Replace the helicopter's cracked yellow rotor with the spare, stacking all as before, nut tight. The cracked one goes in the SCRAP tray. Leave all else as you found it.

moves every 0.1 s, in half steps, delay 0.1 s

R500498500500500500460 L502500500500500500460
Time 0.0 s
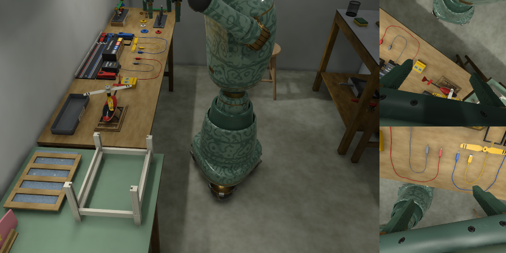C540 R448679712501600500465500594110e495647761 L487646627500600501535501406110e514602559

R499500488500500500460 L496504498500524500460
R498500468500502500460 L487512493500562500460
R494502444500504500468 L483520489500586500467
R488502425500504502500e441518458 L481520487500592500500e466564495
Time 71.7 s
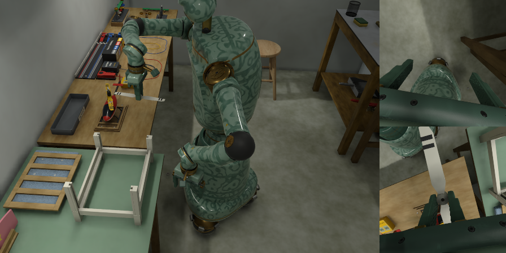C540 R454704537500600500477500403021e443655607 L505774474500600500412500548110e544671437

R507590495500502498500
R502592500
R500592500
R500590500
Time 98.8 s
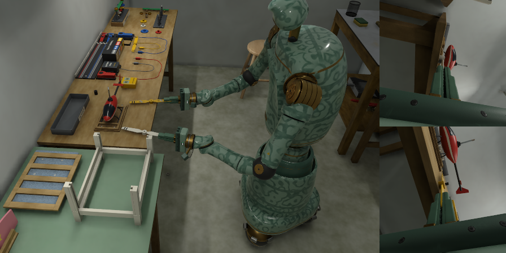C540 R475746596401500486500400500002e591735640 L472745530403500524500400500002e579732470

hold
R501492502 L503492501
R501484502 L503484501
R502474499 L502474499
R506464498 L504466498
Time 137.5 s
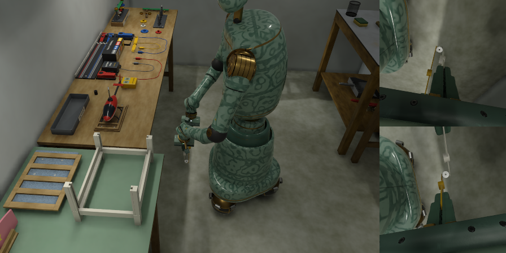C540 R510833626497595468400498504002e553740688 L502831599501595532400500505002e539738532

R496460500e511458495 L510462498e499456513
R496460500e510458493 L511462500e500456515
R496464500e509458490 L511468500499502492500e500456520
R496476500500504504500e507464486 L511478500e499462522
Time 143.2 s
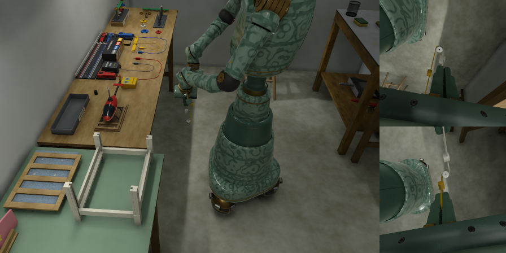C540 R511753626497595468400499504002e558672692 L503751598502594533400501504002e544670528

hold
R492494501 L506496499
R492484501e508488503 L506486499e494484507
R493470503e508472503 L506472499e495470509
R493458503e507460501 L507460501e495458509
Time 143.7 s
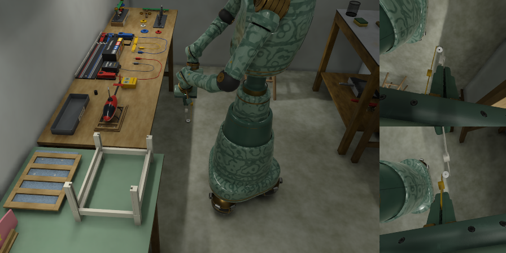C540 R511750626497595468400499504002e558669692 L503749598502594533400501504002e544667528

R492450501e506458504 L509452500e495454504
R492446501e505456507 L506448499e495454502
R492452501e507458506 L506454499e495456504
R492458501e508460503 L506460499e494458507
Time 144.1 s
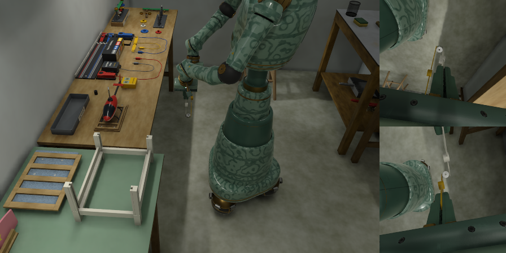C540 R511740626497595468400499504002e558659693 L503738598502594533400501505002e544657528

R495460502e507462501 L509462500e495458509
R495458502e507460501 L509462500e497458508
R492460501e507460501 L508462499e497458508
R492458501e505460502 L506460499e495458509
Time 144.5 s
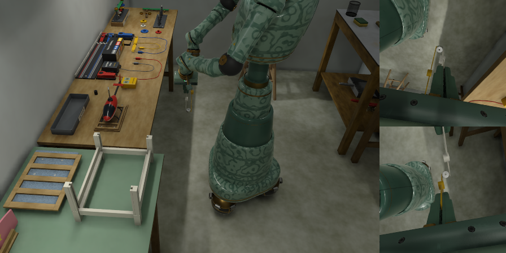C540 R511731626497595468400499504002e558649692 L503729598502594533400501505002e545648528

R493458503e506460504 L507460501e495458509
R493458503e507460501 L509462500e495458509
R494460501e507460501 L509462500e495458509
R494464501e506462499 L508466499e496458511
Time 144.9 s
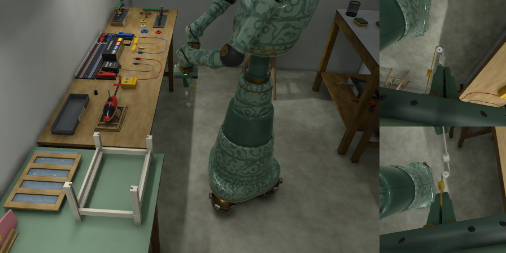C540 R511722626497595468400499504002e558640692 L503720598502594533400501504002e545639529

R494474501e507466497 L508476499e496464515
hold
hold
hold
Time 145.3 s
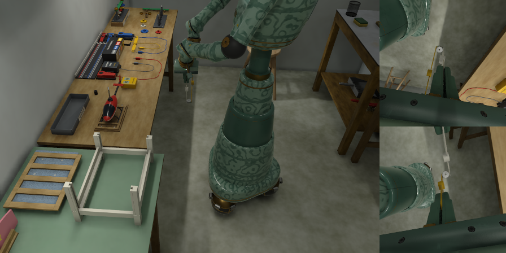C540 R511718626497595468400499504002e558636691 L503716598502594533400501505002e545634530

R492496501 L506498499
hold
hold
R490494502 L506496499
R488490503 L502494499
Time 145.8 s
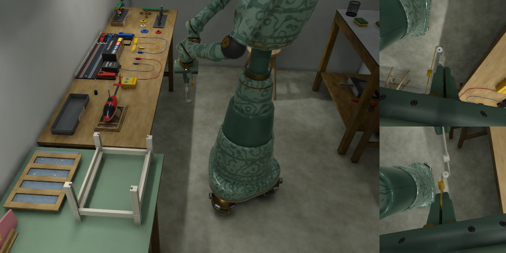C540 R511718626497595468400499504002e558636691 L503716598502594533400501505002e545634530

R484486503 L497488499
R478480501 L494482501
R475472502 L489476500
R471468504499502507500 L485470500
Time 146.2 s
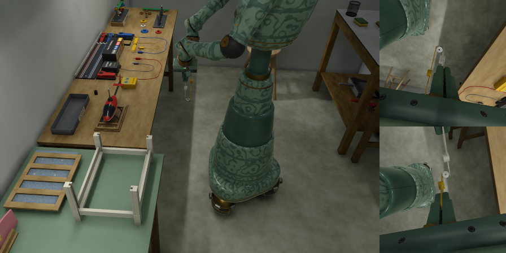C540 R509714626497595468400499504002e556634692 L501713599502594533400500505002e543633529

R469466503 L482468499
R469462503 L481466502
R469462503 L483464501499502492500
R466462502 L480464500
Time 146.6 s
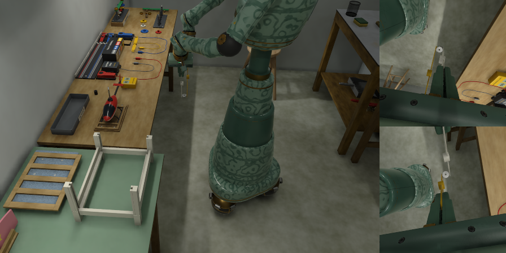C540 R504707627497595468400499504002e553632693 L495705599502594533400501505002e540630529

R469464503 L483468501
R471466504 L485470500
R473470503 L487474501
R477474503 L492478501
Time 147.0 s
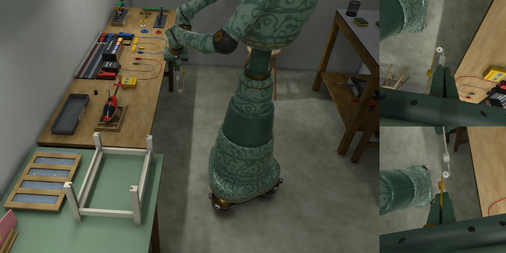C540 R499700627498595467400499504002e549630694 L490698599503594533400501504002e536628529

R481482502 L496484502
R486488502 L500492500
hold
hold
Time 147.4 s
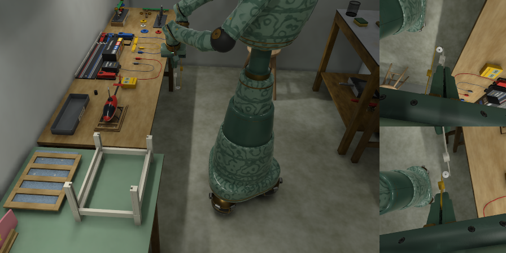C540 R496697627498595468400499504002e548629694 L488695599503594533400501504002e535627529

L506500499
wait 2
B502500500
B506500500
B509500500
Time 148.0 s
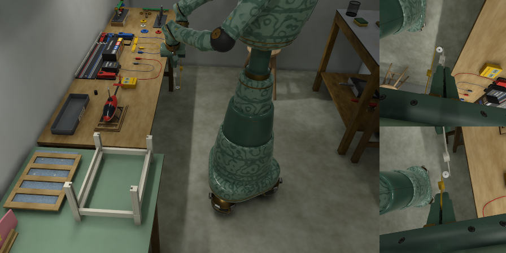C540 R496697627497595467400499504002e547629694 L487695599502594533400501504002e534627529

B513500500
B517500500
B520500500
B522500501
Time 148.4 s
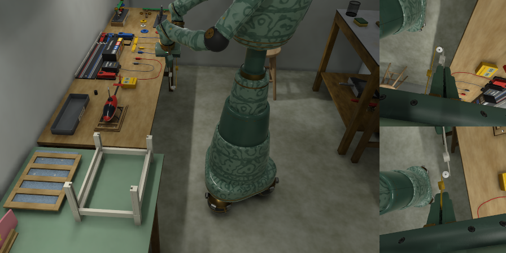C540 R488697628498595467400499504002e540629694 L480695600503594533400501504002e527627529

B524500501
B526500500
B528500500
B528500500
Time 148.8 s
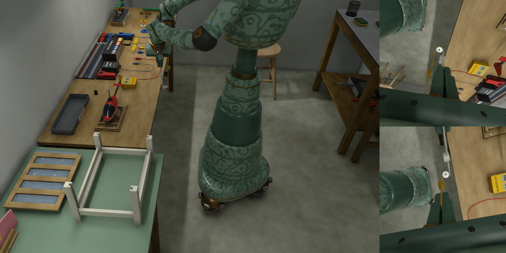C540 R477697628498595467400499504002e528629695 L468695600502594533400501504002e515627530

B528500500
B528500500
B528500501
B526500501
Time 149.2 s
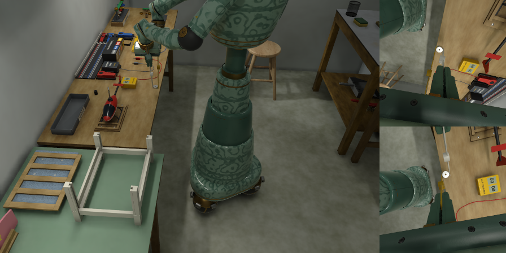C540 R464697629498595467400499504002e516629696 L456695601502594533400501504002e503627531

B524500500
B521500500
B519500500
B516500500
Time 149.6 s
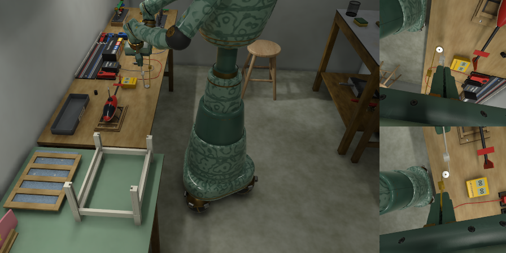C540 R454697629498594467400499504002e506629696 L446695602503594533400501504002e493627531

B512500500
B508500500
B505500500
hold
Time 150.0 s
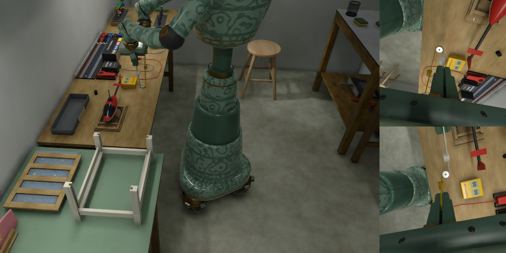C540 R450697630498594467400499504002e502629697 L442695602503594533400501504002e489627532

hold
hold
R500502500500500500500 L502502499500500500500
R500506500 L500506500
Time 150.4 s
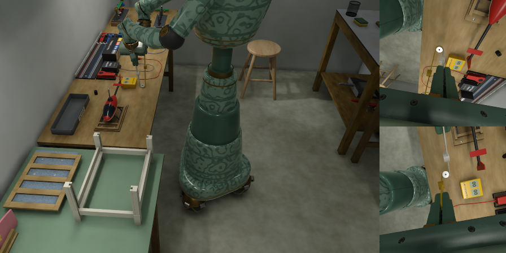C540 R450697630499595467400500503002e501629696 L442696602502594533400500504002e490627531

R500510500 L500508500
R500514500 L503512501
R500516500 L503514501
R500514500500502504500 L502514499
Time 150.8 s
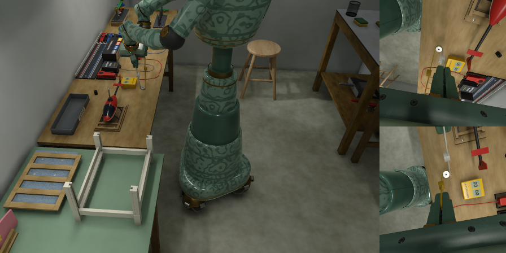C540 R450700630499595467400500503002e502629695 L442698602502595533400500504002e490628533

R500512500 L502512499
R500508500 L503508501500500496500
L503504501
R498500501
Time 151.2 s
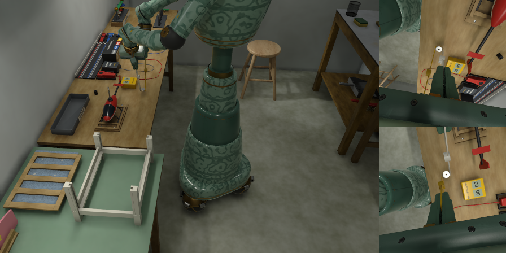C540 R451702630498594467400499504002e503630695 L442700602502595533400501503002e490628534

hold
hold
hold
R497502499 L502500499
R497504499 L502502499
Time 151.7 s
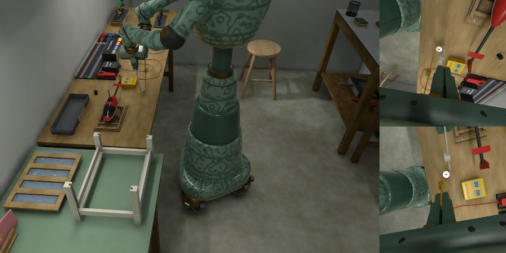C540 R450703630498594467400499504002e502630695 L442701602502595533400501503002e490628534

R500504500 L503504501
R500504500 L503504501501502497500
R500504500 L504504500
R498504501 L503504501
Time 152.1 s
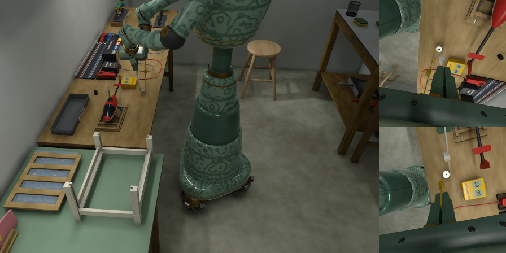C540 R450704630498594467400499504002e503630694 L442702602502594533400501504002e490628534

R500504500 L503504501
R500504500 L502502499
L502502499
R497504499 L502504499
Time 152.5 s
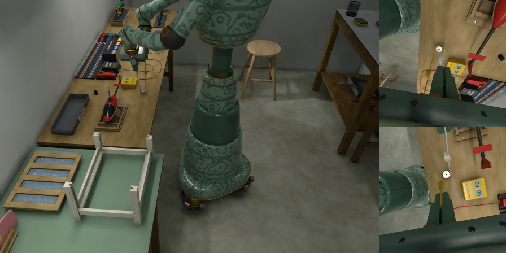C540 R451705630498594467400499504002e503631694 L442703602502594533400501504002e490629535

R497504499 L502504499
R498504501 L503504501
R500504500 L503504501
R500504500 L504504500
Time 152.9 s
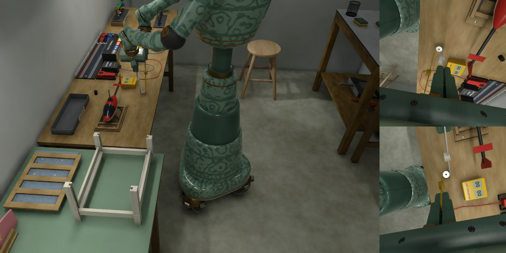C540 R450706630498594467400499504002e503631693 L442704602502594533400501504002e490629536

L504504498
R498504501 L502504499
R500498500501500502500 L500498500499500498500
R500496500
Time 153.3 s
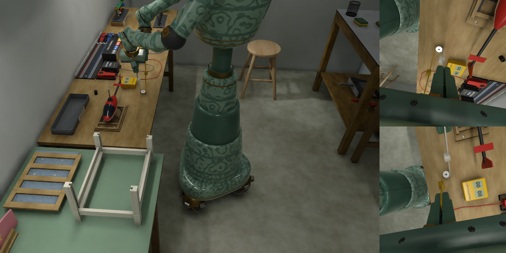C540 R451706630498594467400499504002e503631693 L442704602502594533400501504002e490629536

hold
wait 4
L500498500
R504500500 L497498499
R508498499 L493498499
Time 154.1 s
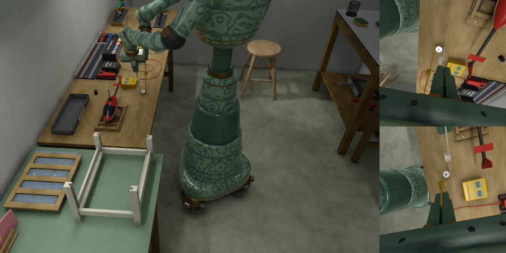C540 R451706630498594467400499504002e503631693 L441704602502594533400501504002e490629536

R508496499 L492494501
R509492500 L495490502
R509478500 L494478501
R506464499 L496466500
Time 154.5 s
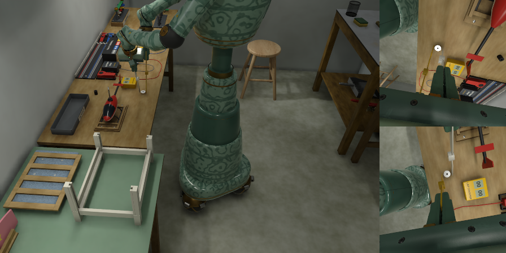C540 R452705630497595467400498504002e504631695 L440703602503594533400502504002e489628536

R504458498 L496458500
R503458501 L496456500
R503466501 L498466501
R503478501 L500478500
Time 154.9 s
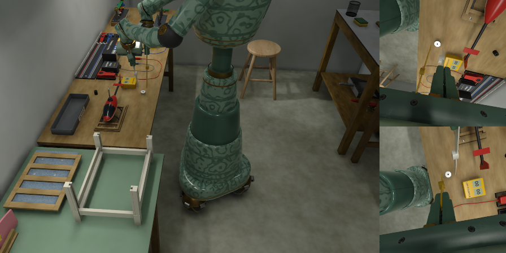C540 R453696630497594467400498504002e503629699 L439694602502594533400501504002e487626533

R502488499 L500488500
hold
hold
hold
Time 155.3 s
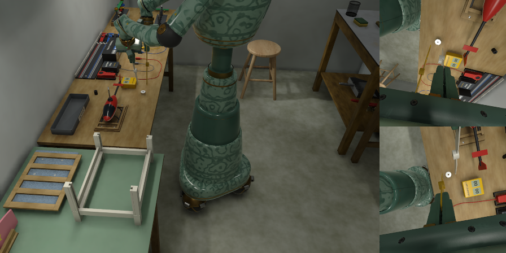C540 R453694630497594467400498504002e503629700 L439692602503594533400502504002e487625532

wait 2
B497501500
B492504500
B487507500
B481510500
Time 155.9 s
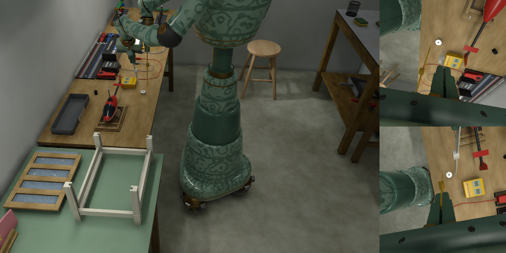C540 R455694629497594467400499504002e506629698 L440692601503595533400502504002e490625531

B476513500
R504498498 B471515500
B467517500
B463519500
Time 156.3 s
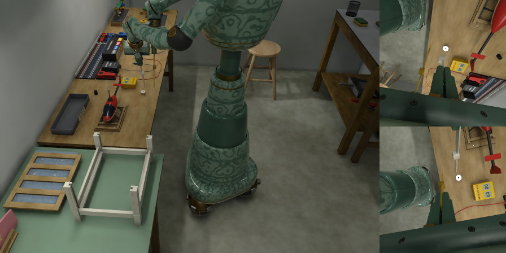C540 R466694622497594467400498504002e518629690 L452692594503594533400502504002e502625523

B460521500
B457523500
B455524500
B452525500
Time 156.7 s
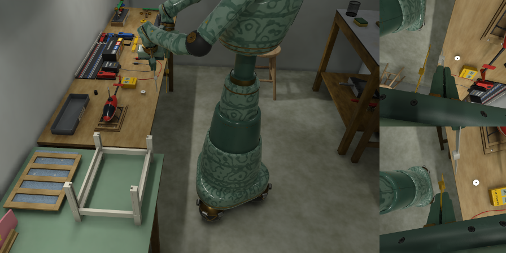C540 R484694611497594467400498504002e537629679 L469692583503594533400502504002e520625512

B451525500
B451525500
B451526501
B452526501
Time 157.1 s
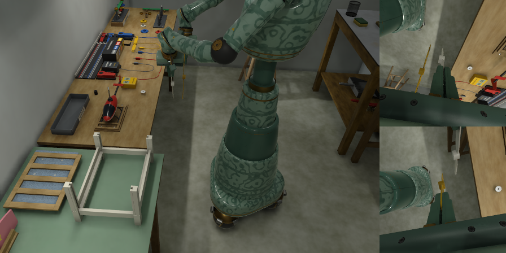C540 R506694598497594467400498504002e558629666 L491692571503594533400501504002e542625499

B453525500
B455523500
B457522500
B461520500
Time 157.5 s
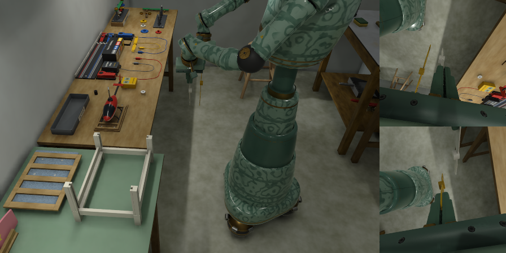C540 R526694585497594467400498504002e577629654 L511692558503594533400501504002e561625487

B464519500
B468517500
B473514500
B478511500
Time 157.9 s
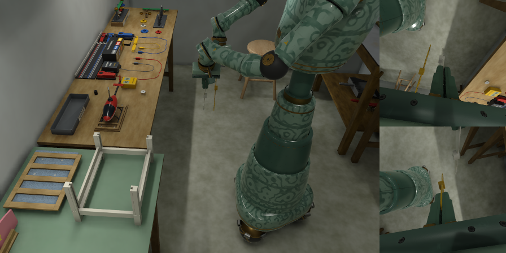C540 R541694576497594467400498504002e591629646 L526692549503594533400501504002e575625479

B482509500
B488507500
B494504500
hold
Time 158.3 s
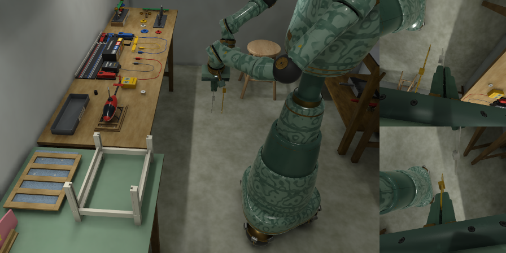C540 R547694572497594467400498504002e597629643 L533691545502594533400501504002e581625475

hold
hold
hold
hold
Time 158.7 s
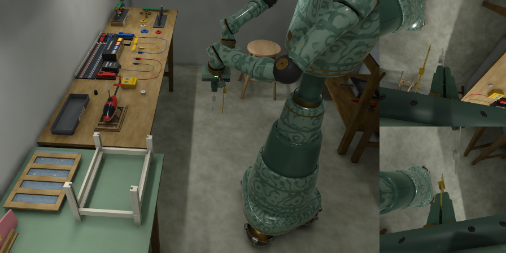C540 R547694573497594467400498504002e597629643 L532692545503594533400502504002e581625475

hold
hold
hold
hold
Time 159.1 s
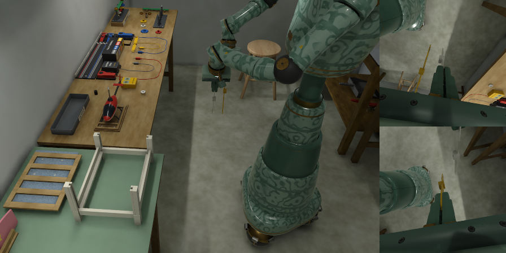C540 R547694572497594467400498504002e597629643 L532692545503594533400502504002e581625475

hold
R491498500500500504500 L493498499500500504500
R477496501500500511500 L479496496500500511500
R455492502502502521500 L460492493500498520500
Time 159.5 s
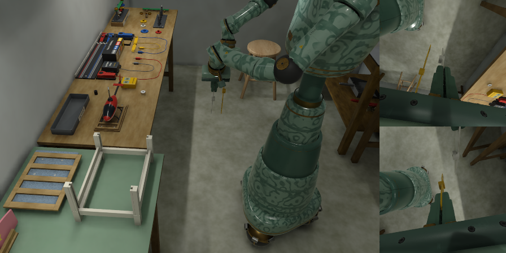C540 R545693572494594467400495503002e597628642 L530691545499594533400498504002e581625475

R434486503504504529500 L444488492498498531500
R412478503504504540500 L424482490499498542500
R396470506505502550500 L409476485500496550500
R389462507506504554500 L403466483500496555500
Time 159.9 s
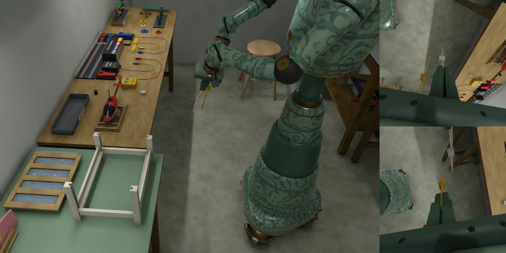C540 R526689573466589470406466505002e594628640 L514688542471590532405469502002e581625474

R391456506506504554500 L406458484498496555500
R398446505504504555500 L410448485498496555500
R402436506504504555500 L417438484499496557500
R409430507504504555500 L424430481499496557500
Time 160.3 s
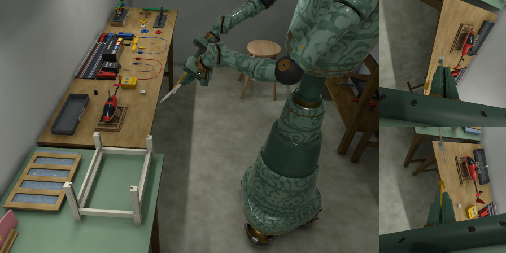C540 R503678574433570475427432505002e592628636 L494677538436571529426433500002e581625473

R415424506504504555500 L431424482498496555500
R424416505506504554500 L438418483498496555500
R431410506506506554500 L446412482499496557500
R440406507504506555500 L455406482499496557500
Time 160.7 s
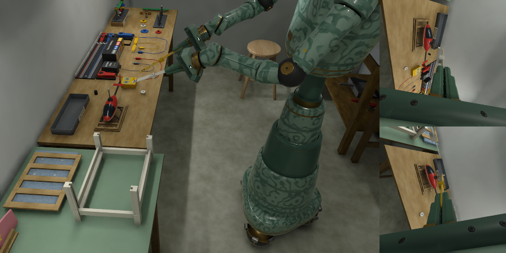C540 R485660575410538479460408503002e591629631 L480659534412539526459409499002e585628475

R448406505504504555500 L464404483498496555500
R462420503503504547500 L474418485498498546500
R476438504503504536500 L484436487499498538500
R484456503502502525500 L492456491500498526500
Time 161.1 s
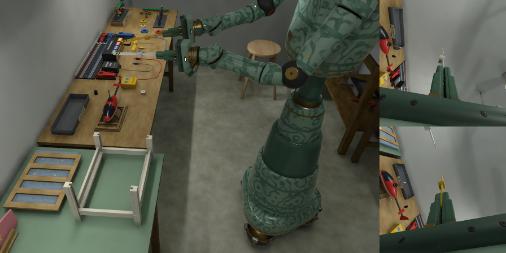C540 R476642576402506482493400501002e592631622 L473642531403507524493400500002e589633481

R492474501502500514500 L498474494500498515500
R498486501 L498486496
hold
hold
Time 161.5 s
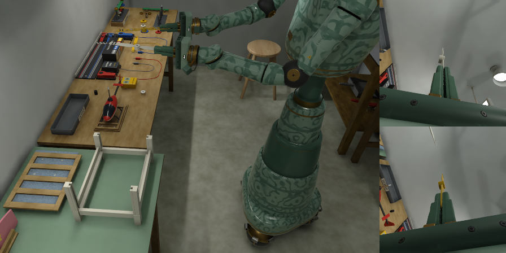C540 R475639576402500482500400500002e592631620 L472638530403500524500400500002e591635484

hold
R500500500 L503502501
R500506500e502508495 L503506501e504510509
R502512499e504518494 L500512500e504518509
R502520499e504524494 L500518500e502524506
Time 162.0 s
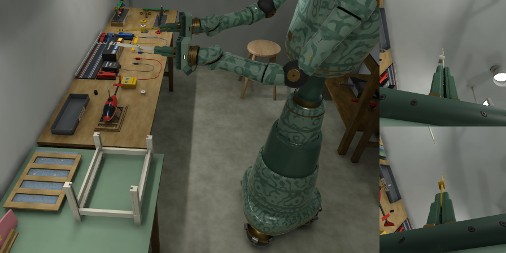C540 R475640576402501482499400500002e592633620 L473640530403500524500400500002e592637486

R500524500e502530495 L500524500e502530504
R501530502e503536497 L500530500e502536504
R501538502e503542497 L500538500e502540504
R500544500e501544493 L502542499e503544507
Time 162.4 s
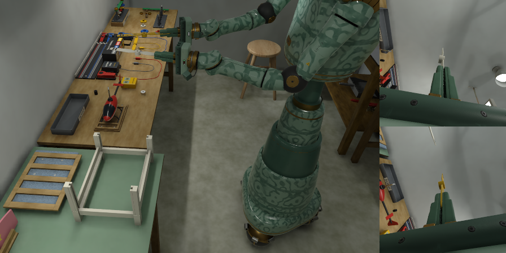C540 R475646576402500482500400500002e593641619 L472646530403500524500400500002e592644487

R502550499e502544490 L502548499e506546513
R502546499e503544492 L500546500e505544511
R500542500e502544495 L501542502e502544506
R500540500e501544497 L502542499e501544502
